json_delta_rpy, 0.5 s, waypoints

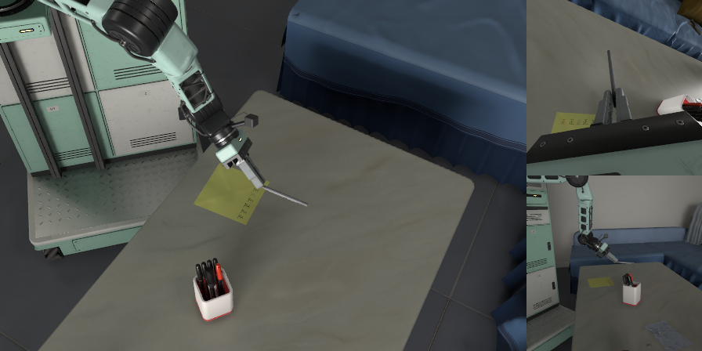R 562 350 594, 63 45 -64, 78 -41 48, 8. Camera 1350 117 1693, -58 18 -79, 26 97 3

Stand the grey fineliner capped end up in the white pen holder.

{"arm": {"position": {"x": 62.0, "y": -49.0, "z": 83.9}, "rotation": {"roll": -32.5, "pitch": -6.0, "yaw": 18.5}, "grip": 0.00}}
